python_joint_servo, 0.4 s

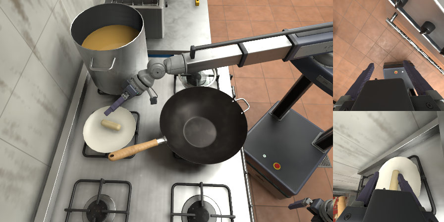R joints 31 162 186 26 -34 25, 901 -608 126, 84 -20 -51, -54 -44 -72, 52. L joints -4 87 104 0 -90 4, 647 118 15, 0 0 -100, 0 -100 0, 80. Torso joints 644. Camera 1019 -155 826, -34 -38 -86, -73 68 -1
right.servo_j([0.535, 0.162, 0.186, 0.461, -0.596, 0.438])
right.gripper.move(0.052)
left.servo_j([-0.074, 0.087, 0.104, 0.005, -1.565, 0.075])
left.gripper.move(0.080)
torso.move(0.644)

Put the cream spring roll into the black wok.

right.servo_j([0.448, 0.173, 0.196, -0.152, -0.611, 0.826])
